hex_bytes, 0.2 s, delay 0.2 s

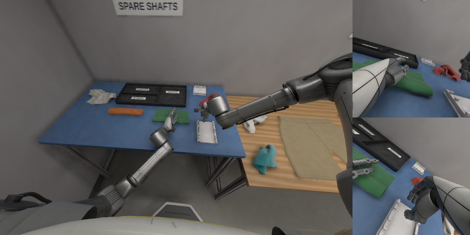R 170 546 488, 0 100 1, 9 -1 100, 26, tips 15 30 134, 25 72 135, 7 72 135, -12 72 132. L 32 622 515, 74 56 36, 30 21 -93, 39, tips 31 -105 101, 29 -155 105, 5 -165 110, -19 -155 107. Base. Head 5 48. Camera 630, 0 75 67, 100 0 0

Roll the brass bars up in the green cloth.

800800800800800800BF38008008008008008008008008008008008008008008008008008009F680080080080080080080080080080380C810800800800800800
